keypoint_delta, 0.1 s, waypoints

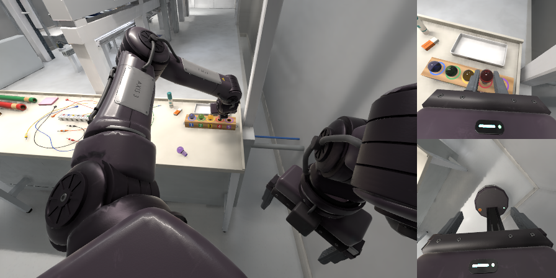R 157 342 116, 0 100 0, 64 0 -77, 110. L 57 495 698, -6 69 72, 100 -1 9, 30. Camera 585, 0 70 72, 100 0 0

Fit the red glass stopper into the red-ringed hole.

R500500500500500500500500500 L500509499470499496531499502
